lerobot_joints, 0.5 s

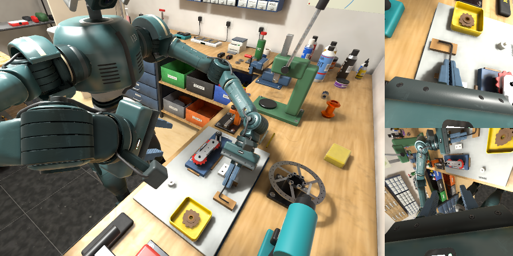R joints 96 60 -82 90 -41 80 27, 465 -194 284, -8 78 -62, 6 -62 -78, 50. L joints 73 16 -84 57 -64 56 -64, 576 -31 35, 0 -70 -71, -100 0 0, 3. Torso joints 446. Base. Camera 678 -404 557, -42 65 -64, 82 57 3
{"right_j1.pos": 96.5, "right_j2.pos": 60.0, "right_j3.pos": -81.7, "right_j4.pos": 90.1, "right_j5.pos": -40.7, "right_j6.pos": 80.1, "right_j7.pos": 26.8, "right_grip.pos": 46, "left_j1.pos": 72.8, "left_j2.pos": 16.1, "left_j3.pos": -84.4, "left_j4.pos": 57.0, "left_j5.pos": -64.4, "left_j6.pos": 56.0, "left_j7.pos": -64.2, "left_grip.pos": 3, "t1.pos": 445.5, "forward.pos": 0.0, "left.pos": 0.0, "turn_left.pos": 0.0}

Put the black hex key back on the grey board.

{"right_j1.pos": 96.5, "right_j2.pos": 60.0, "right_j3.pos": -81.7, "right_j4.pos": 90.1, "right_j5.pos": -40.7, "right_j6.pos": 80.1, "right_j7.pos": 26.8, "right_grip.pos": 46, "left_j1.pos": 72.4, "left_j2.pos": 15.8, "left_j3.pos": -84.4, "left_j4.pos": 56.6, "left_j5.pos": -64.5, "left_j6.pos": 55.8, "left_j7.pos": -64.6, "left_grip.pos": 0, "t1.pos": 445.6, "forward.pos": -0.1, "left.pos": 0.1, "turn_left.pos": 0.0}
